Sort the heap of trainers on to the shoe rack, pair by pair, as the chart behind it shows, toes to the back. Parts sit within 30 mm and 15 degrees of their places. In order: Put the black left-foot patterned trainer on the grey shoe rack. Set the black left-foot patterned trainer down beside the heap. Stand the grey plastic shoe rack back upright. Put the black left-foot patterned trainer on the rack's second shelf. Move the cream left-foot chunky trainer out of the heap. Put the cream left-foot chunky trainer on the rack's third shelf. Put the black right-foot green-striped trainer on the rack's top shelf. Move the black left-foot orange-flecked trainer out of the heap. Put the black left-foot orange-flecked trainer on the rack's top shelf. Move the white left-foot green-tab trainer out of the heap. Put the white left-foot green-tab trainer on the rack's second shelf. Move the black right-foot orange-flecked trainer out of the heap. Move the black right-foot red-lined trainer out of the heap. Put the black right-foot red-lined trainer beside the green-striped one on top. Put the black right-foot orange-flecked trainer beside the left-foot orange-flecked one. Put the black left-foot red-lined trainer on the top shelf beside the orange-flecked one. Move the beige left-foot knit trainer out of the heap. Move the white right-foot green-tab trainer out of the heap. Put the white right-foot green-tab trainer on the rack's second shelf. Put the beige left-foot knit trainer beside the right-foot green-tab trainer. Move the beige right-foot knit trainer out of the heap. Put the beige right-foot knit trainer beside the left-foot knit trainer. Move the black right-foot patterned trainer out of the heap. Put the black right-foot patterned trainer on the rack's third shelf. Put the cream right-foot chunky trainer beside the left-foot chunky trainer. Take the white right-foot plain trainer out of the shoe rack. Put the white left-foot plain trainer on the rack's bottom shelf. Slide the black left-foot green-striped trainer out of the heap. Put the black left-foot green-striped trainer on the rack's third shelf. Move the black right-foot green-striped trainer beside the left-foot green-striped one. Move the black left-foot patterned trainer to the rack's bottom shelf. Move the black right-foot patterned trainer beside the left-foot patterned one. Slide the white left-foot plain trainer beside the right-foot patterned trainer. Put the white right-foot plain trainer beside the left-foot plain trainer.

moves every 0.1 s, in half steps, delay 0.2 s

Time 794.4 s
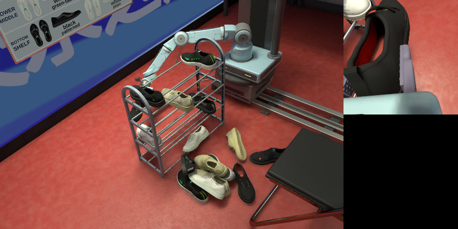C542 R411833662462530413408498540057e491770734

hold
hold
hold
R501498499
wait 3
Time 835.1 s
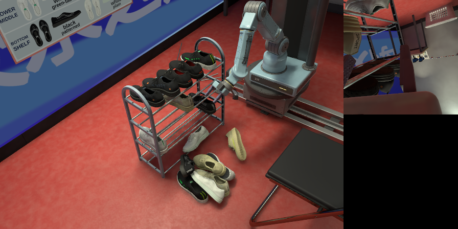C542 R530784578432560457549493413072e590692646

R554616500521444484500e393582537
R552616501524446482500e405588530
R551616506527448479500e428584513
R550612510528450477500e456572485
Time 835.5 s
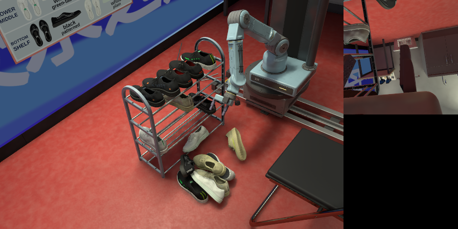C542 R543812577462573444582500443072e565710653

R548606511528454474500e491552449
R544596513528460474500
R540590514528466474500
R538586515531468474500
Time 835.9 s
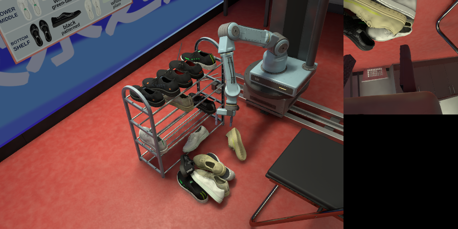C542 R554836579495588453597492475072e561723643

R540592520534468474500
R540592523537468472500
R540594528540470472500
R534580528535476476500
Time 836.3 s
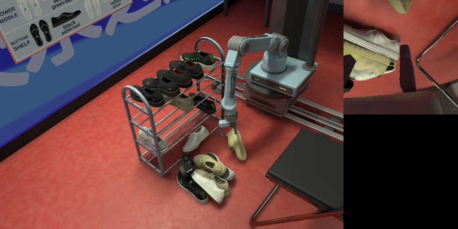C542 R562856582522595477597477495072e573736620

R524562527528482483500
R511534517514490491500
hold
R501500501501500499500
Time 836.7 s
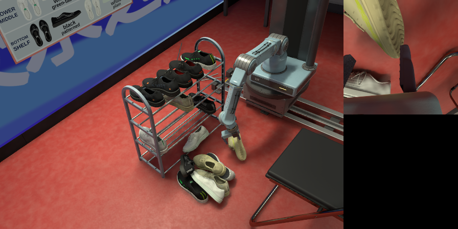C542 R568870587538593502593462503072e577750611

hold
R500500500
hold
R506516497
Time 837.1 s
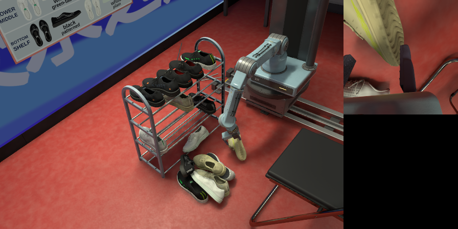C542 R569872588539592505592460504072e578753610

R516534496499502501500
R520546497e499534496
R520548500e496536499
R518544501
